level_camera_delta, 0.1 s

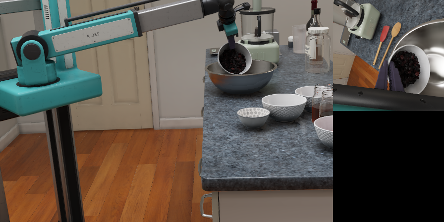R 258 391 2133, 16 76 63, 15 62 -77, 5. Camera 573, -2 30 95, 100 6 0

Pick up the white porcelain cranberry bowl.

R505500488511503503495
